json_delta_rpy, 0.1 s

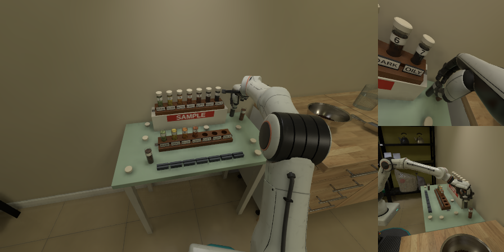R 878 -12 136, 27 -1 -96, 96 -4 27, 23, tips 22 45 176, 34 90 178, 8 89 178, -14 58 84, -30 58 76. Base. Head 7 38. Camera 28 168 614, 78 10 -62, 13 -99 0

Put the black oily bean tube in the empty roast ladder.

{"arm": {"position": {"x": -22.2, "y": 4.8, "z": 1.4}, "rotation": {"roll": 0.6, "pitch": 0.3, "yaw": 3.1}, "grip": 0.06}}
